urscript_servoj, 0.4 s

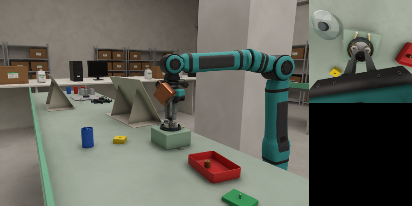R joints 6 0 94 0 87 -34, 650 -64 1023, -1 0 -100, -47 88 0, 25. Camera 1079 773 1248, -38 -91 -17, -92 39 0
servoj([0.1080, -0.0075, 1.6338, 0.0006, 1.5175, -0.5978])
rq_move(197)

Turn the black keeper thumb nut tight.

servoj([0.1063, -0.0123, 1.6375, 0.0005, 1.5091, 0.4981])
rq_move(255)
